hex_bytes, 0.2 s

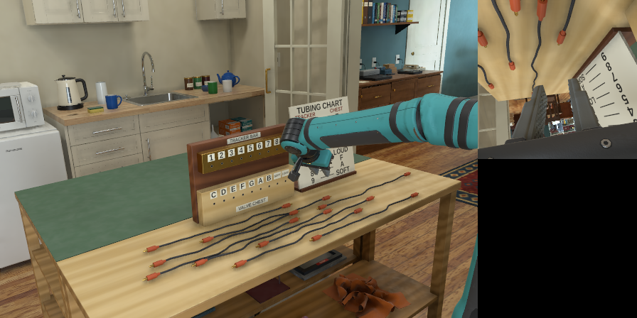R 239 438 1228, 41 68 61, -83 0 56, 26. Base. Camera 568, -1 30 95, 100 4 0

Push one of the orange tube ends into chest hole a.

85B8E19CA958804949C39800800800
